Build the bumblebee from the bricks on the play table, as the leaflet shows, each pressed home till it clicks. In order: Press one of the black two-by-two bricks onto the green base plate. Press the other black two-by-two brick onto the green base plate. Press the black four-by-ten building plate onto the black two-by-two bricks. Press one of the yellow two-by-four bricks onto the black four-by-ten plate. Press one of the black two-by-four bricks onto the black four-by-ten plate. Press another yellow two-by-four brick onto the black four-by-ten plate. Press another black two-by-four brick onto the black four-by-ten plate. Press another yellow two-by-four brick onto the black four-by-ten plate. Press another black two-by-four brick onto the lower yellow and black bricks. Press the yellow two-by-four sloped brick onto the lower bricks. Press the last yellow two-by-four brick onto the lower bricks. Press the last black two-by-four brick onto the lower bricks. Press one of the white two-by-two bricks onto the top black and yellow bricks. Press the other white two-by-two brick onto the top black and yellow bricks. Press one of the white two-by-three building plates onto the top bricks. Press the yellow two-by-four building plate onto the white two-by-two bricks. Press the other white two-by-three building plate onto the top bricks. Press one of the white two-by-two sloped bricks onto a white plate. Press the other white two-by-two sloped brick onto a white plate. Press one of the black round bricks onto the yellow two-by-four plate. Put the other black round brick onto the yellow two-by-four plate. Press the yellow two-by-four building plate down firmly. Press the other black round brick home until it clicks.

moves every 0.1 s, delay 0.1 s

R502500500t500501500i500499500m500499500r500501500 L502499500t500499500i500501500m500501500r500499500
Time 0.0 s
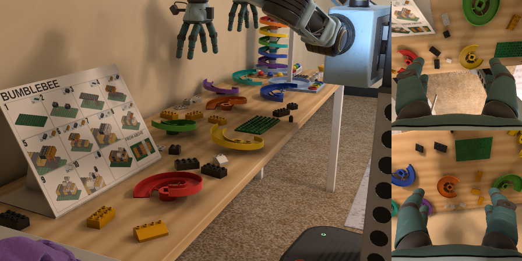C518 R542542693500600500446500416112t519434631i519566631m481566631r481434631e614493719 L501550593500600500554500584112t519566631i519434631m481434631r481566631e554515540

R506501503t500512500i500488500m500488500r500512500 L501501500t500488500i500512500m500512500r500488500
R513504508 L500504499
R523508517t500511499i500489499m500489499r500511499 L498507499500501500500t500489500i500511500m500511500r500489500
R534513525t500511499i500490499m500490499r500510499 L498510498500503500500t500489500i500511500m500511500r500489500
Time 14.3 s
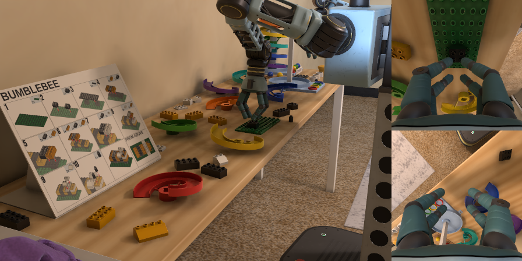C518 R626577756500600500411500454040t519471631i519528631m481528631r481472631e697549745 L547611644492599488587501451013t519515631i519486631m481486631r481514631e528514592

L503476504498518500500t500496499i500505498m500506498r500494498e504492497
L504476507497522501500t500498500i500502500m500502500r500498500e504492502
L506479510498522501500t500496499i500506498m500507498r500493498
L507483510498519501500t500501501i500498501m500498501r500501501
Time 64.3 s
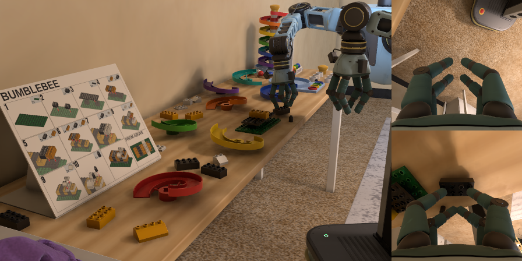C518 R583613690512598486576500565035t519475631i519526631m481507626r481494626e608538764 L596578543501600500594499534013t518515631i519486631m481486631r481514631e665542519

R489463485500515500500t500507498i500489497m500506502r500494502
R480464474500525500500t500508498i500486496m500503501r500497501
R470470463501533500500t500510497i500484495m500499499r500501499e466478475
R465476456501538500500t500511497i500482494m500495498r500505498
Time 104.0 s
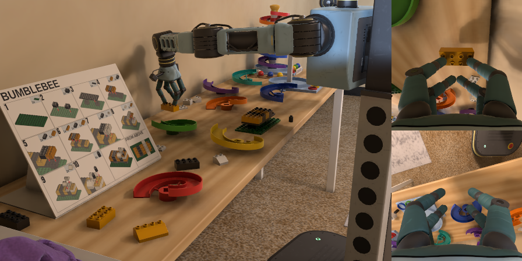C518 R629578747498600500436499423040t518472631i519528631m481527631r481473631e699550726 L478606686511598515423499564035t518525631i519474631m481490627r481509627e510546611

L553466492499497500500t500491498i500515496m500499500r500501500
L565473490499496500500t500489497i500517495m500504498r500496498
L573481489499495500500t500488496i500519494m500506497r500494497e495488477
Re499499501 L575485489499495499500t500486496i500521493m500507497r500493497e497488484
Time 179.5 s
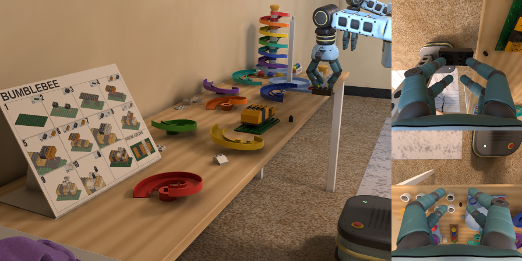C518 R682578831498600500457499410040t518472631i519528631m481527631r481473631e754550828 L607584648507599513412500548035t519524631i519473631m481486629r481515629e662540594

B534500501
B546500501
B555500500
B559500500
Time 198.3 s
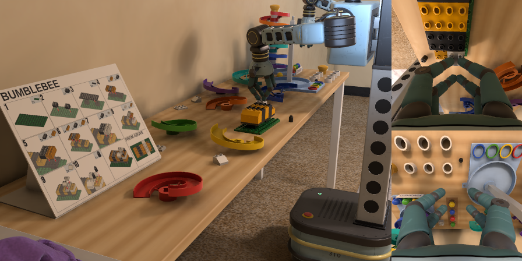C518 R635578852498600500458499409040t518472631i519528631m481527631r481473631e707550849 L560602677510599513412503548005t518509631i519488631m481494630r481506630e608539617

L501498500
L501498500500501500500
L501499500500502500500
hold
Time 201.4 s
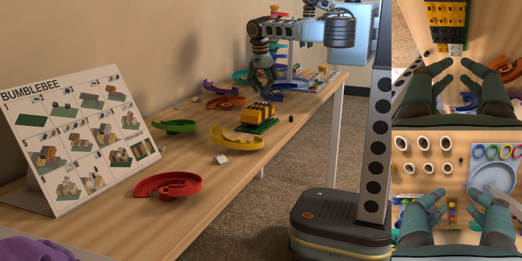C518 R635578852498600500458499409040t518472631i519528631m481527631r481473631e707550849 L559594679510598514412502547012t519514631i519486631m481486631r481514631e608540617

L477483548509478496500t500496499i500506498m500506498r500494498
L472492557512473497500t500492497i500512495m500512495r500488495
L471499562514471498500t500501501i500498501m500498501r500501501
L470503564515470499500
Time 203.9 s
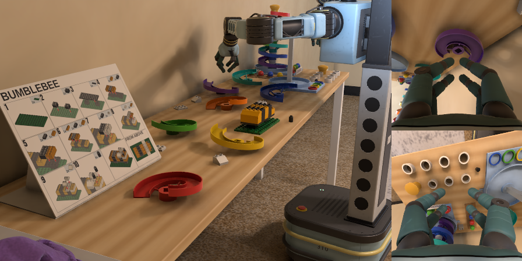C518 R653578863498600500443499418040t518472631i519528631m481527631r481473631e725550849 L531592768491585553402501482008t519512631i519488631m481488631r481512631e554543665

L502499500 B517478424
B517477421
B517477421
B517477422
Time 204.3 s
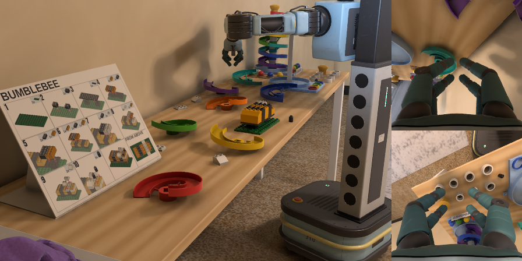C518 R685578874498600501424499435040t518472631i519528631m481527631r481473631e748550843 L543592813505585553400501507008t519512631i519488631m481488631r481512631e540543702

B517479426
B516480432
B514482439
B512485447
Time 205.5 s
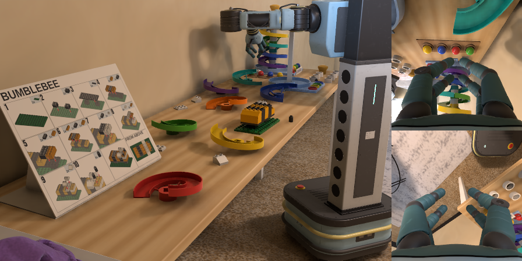C518 R730578875499600502407499464040t518472631i519528631m481527631r481473631e781550824 L576591866522584549409501540008t519512631i519488631m481488631r481512631e536543769

hold
hold
L502503509
L503506519
L505510532
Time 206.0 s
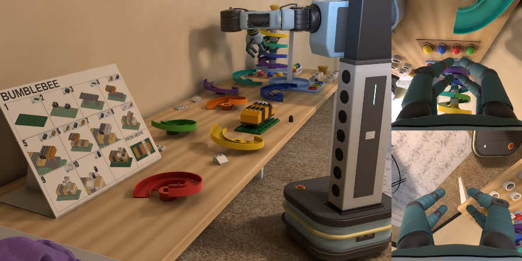C518 R730578875499600502407499464040t518472631i519528631m481527631r481473631e781550824 L576592867522584549409501541008t519512631i519488631m481488631r481512631e537543770

L506513543500501501500
L507515553
L508517558500502501500
L508517557
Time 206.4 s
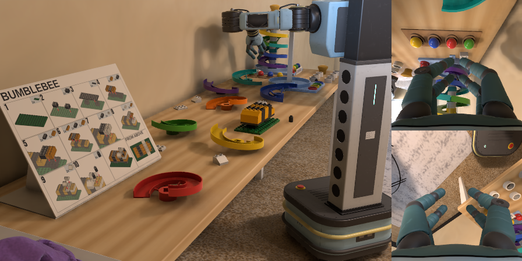C518 R730578876499600502407499464040t518472631i519528631m481527631r481473631e781550824 L578596881523585548409501542008t519512631i519488631m481488631r481512631e540545784

L508516551500501501500
L506515542
L504515533
L503514522
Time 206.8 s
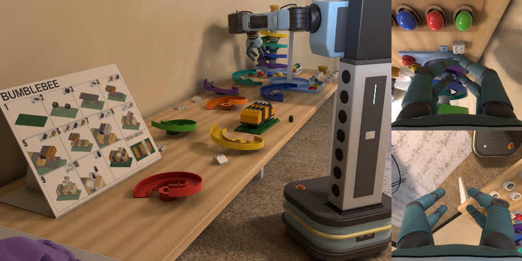C518 R730578876499600502407499464040t518472631i519528631m481527631r481473631e781550824 L580601897523585547410501543008t519512631i519488631m481487631r481512631e548549801

L502513512
L501509505500500501500
hold
hold
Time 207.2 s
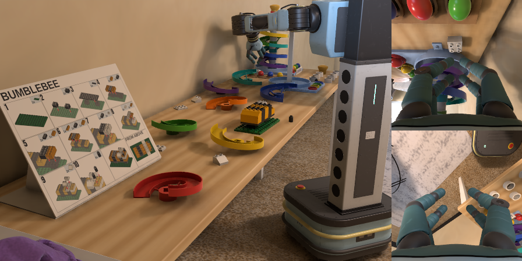C518 R730578876499600502407499464040t518472631i519528631m481527631r481473631e781550824 L581605904523585547410501543008t519512631i519488631m481487631r481512631e551551805

L500501501
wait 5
L500502503
hold
hold
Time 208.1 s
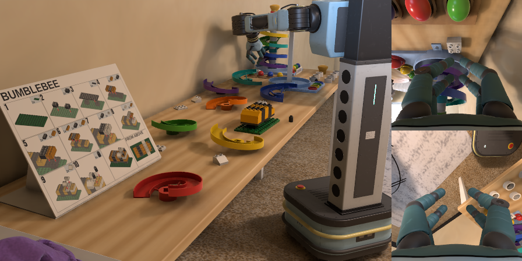C518 R730578876499600502407499464040t518472631i519528631m481527631r481473631e781550824 L580606905522585547410500543008t519512631i519488631m481487631r481512631e551551806

hold
hold
L502505502
L503508503500499500500
L504512504500498500500
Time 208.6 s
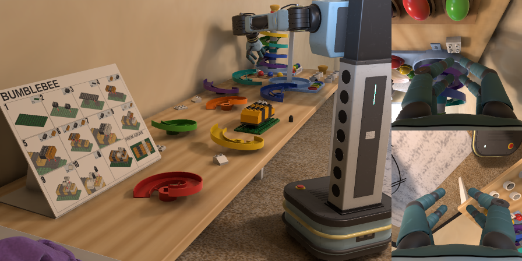C518 R730578876499600502407499464040t518472631i519528631m481527631r481473631e781550824 L580606905522585547410500543008t519512631i519488631m481487631r481512631e552551806

L504514504
L505516504500498500500
L505515504500498500500
L505514504501498500500
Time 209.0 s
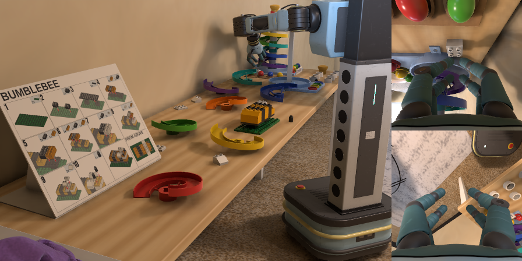C518 R730578876499600502407499464040t518472631i519528631m481527631r481473631e781550824 L582611906522585547409500541008t519512631i519488631m481487631r481512631e553553807

L503512504e502501503
L502508503500499500500e501500501
hold
hold
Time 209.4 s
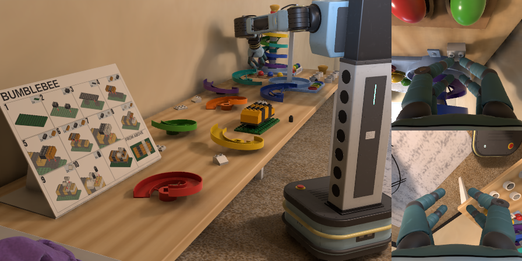C518 R730578875499600502407499464040t518472631i519528631m481527631r481473631e781550824 L583614907521585549408500540008t518512631i519488631m481487631r481512631e554554808

hold
Lt500494499m500505500r500496500
Lt500494500
Lt500497500m500505500r500496500
Lt500500499m500505500r500496500
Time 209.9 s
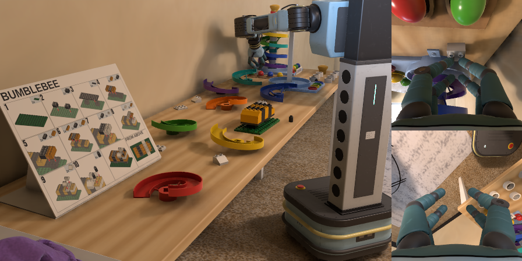C518 R730578875499600502407499464040t518472631i519528631m481527631r481473631e781550824 L583614907521585548408500539007t518510632i519487631m481490631r481510631e554554808

Lm500504500r500496500
Lt500496499i500504499m500502499r500498499
Lt500492498i500509497m500507496r500493497
hold
Lr500494497
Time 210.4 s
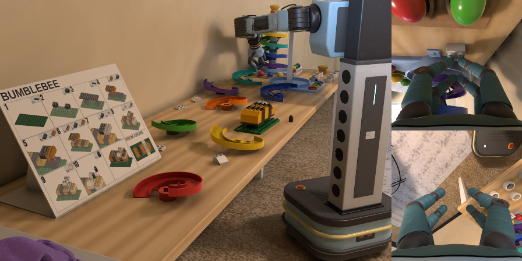C518 R730578875499600502407499464040t518472631i519528631m481527631r481473631e781550824 L583614907521585548408500539007t518510631i519487631m481494631r481507631e554554809

hold
hold
L499503498t500495498i500506498m500507497r500493497
L497502495i500506497m500509496r500492496
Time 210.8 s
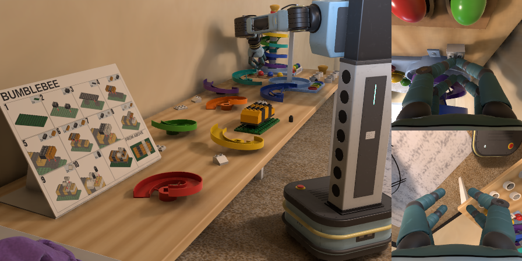C518 R731578875499600502407499464040t518472631i519528631m481527631r481473631e781550824 L583614907521585548408500539000t518505630i519492630m481494630r481507630e554554809

L495502491t500495498i500507497m500510496r500490496
L494502490t501494497i500509496m500511495r500489495
L494502490i500510496m500512494r500488494
L495502492t500493497i500511495m500514493r500487493
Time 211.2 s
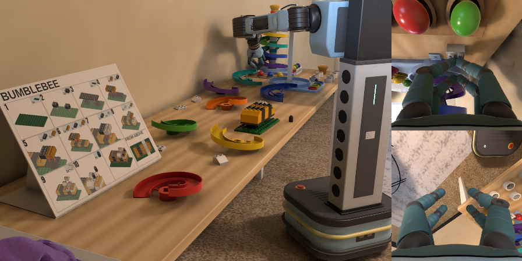C518 R730578875499600502407499464040t518472631i519528631m481527631r481473631e781550824 L581614904521585548408500539000t518504630i519492629m481495630r481506630e552553806

L497502495t500492496i500512494m500515492r500485492
Lm500514493r500486493
L500502500t500496498i500508496m500509495r500491495
Lt500503500i500501500m500500499r500500499
Lt500508502i500495502m500493501r500506501
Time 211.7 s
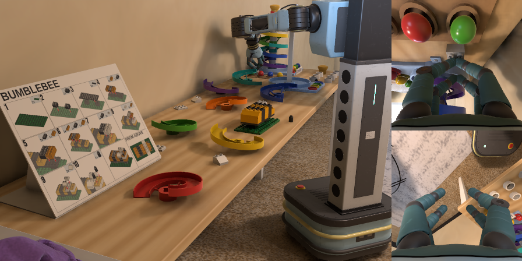C518 R731578876499600502407499464040t518472631i519528631m481527631r481473631e781550824 L580614902521585548408500540000t518504629i519493629m481495630r481506630e550553804

Lm500493501r500506501
Lt500506501i500494502
Li500493502
Li500493502
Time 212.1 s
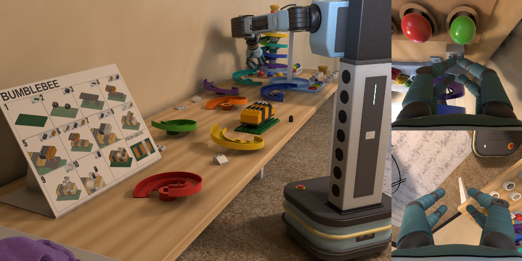C518 R730578876499600502407499464040t518472631i519528631m481527631r481473631e781550824 L580614902521585548408500540003t518511631i519492629m481489631r481511631e550553804

Li500493502
Li500493503
Lt500499500i500493503
Li500493503
Li500493502
Li500493502
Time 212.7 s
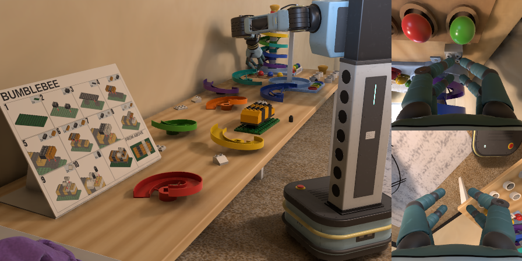C518 R730578875499600502407499464040t518472631i519528631m481527631r481473631e781550824 L580614902521585548408500540008t518512631i519489631m481487631r481513631e550553804

L501502501i500492502
L501499501
L501495501
L501490502496500501500i500495502
L502485503492500503500i500501500
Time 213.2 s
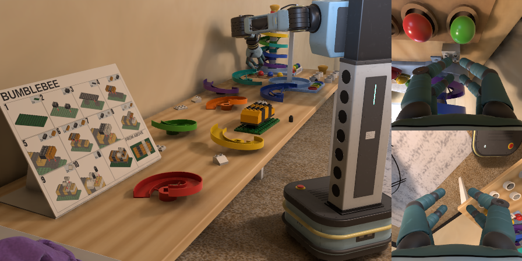C518 R730578876499600502407499464040t518472631i519528631m481527631r481473631e781550824 L580614902521585548408500540013t518512631i519483632m481487631r481513631e550553803

L503483504488500506500i500505499
L504484504484500508500
L504487504482500508500i500504499
L503490504482500508500
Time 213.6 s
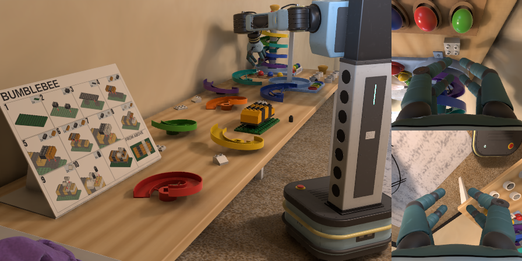C518 R730578876499600502407499464040t518472631i519528631m481527631r481473631e781550824 L580608902516592537408500540011t518512631i519485632m481487631r481513631e554549809

L503494503486500506500
L502497502490499505500
hold
hold
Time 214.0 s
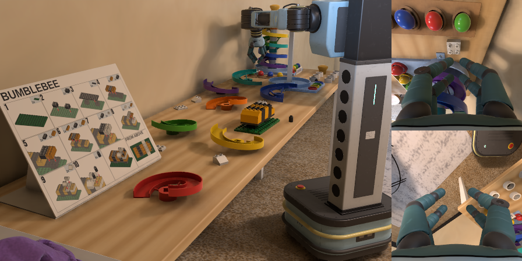C518 R730578876499600502407499464040t518472631i519528631m481527631r481473631e781550824 L581605902509598519408501539009t518512631i519487631m481487631r481513631e563545818

hold
L503508500500501500500
L504515499
L505521499500501501500
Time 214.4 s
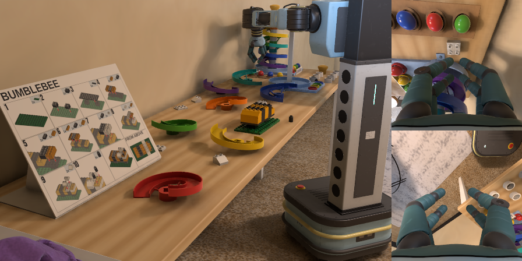C518 R730578876499600502407499464040t518472631i519528631m481527631r481473631e781550824 L581606902508598517408500539009t518512631i519487631m481487631r481513631e564545819

L505523499500501501500
L504521500
L502518500
L500512501
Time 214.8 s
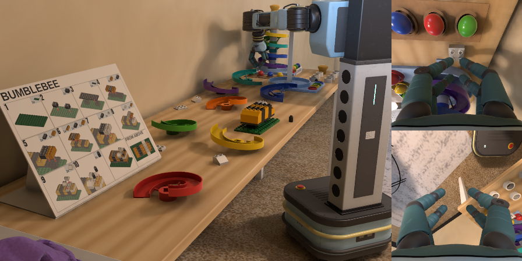C518 R730578876499600502407499464040t518472631i519528631m481527631r481473631e781550824 L583612902507598517408500540009t518512631i519487631m481487631r481513631e565548819

L500509501
hold
hold
Lt500495500i500505500m500505500r500495500
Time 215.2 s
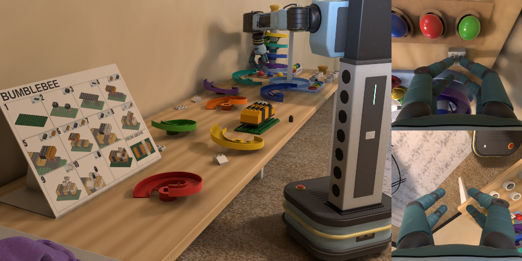C518 R731578875499600502407499464040t518472631i519528631m481527631r481473631e781550824 L583616902507598518409499540009t518512631i519487631m481487631r481513631e565550819

hold
Lt500495500i500505500m500505500r500495500
Lt500500499i500506500m500505500r500495500
Li500507499m500504500r500496500
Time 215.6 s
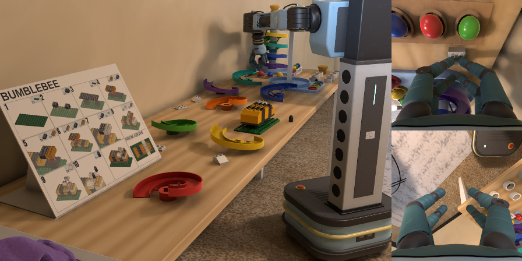C518 R731578875499600502407499464040t518472631i519528631m481527631r481473631e781550824 L583616902507598517409499540006t518511632i519489632m481491631r481509631e565550819

Lt500494498i500506497m500505498r500496498
Lt500488496i500513493m500512493r500488494
Lt500483493i500520489m500519489r500481489
Li500523488m500519489r500481489
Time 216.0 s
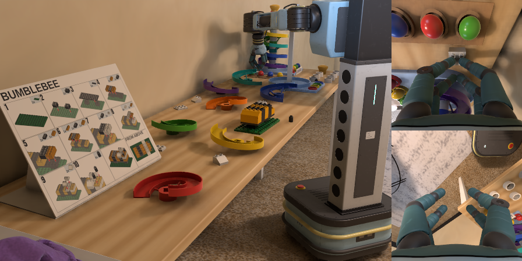C518 R731578875499600502407499464040t518472631i519528631m481527631r481473631e781550824 L583616902507598517408499540005t518511631i519490632m481494631r481507631e565550819

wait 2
L501496501
L501488501500501500500
L502475499500504500500t500486494i500520490m500516491r500484491
L504467495499509500500t500490496i500514494m500510495r500490495
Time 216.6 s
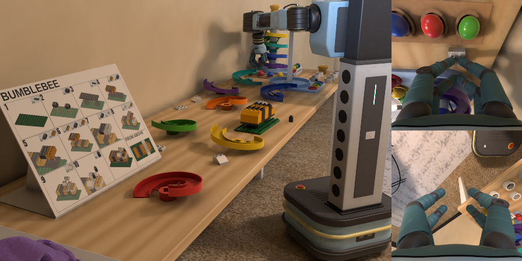C518 R730578876499600501407499464040t518472631i519528631m481527631r481473631e781550824 L583614902507598517409499541005t518510631i519489632m481495631r481505630e565549819

L510463486499519500500t500492497i500512495m500508496r500493496
L515463477498528500500t500490496i500514494m500510495r500490495
L521465468498536501500t500489496i500516493m500512494r500488494
L525467462498539501500t500488494i500518491m500514492r500486492
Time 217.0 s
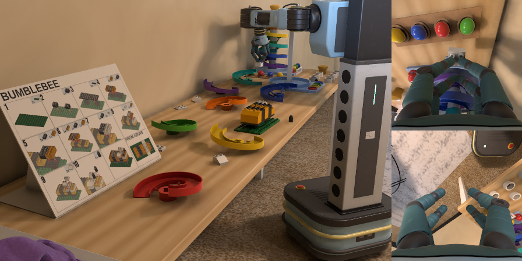C518 R731578876499600501407499464040t518472631i519528631m481527631r481473631e781550824 L586602897510598515418499558005t518510631i519489632m481495631r481506630e561543816

L526472461498538501500t500486494i500520490m500516491r500484491
L524475463498535501500t500485493i500522488m500518490r500482490
L521480468498528501500i500524488r500481490
L518483473498521501500
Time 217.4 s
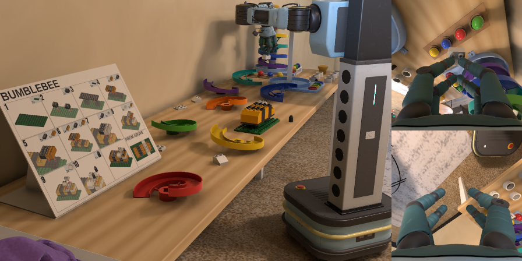C518 R731578875499600501407499464040t518472631i519528631m481527631r481473631e781550824 L594592885513599509448499585005t518510631i519489632m481495630r481506630e555539811

L514488480498512500500e495491494
L510491486498506500500
L506495493
Lt500489495i500518492m500513494r500487494
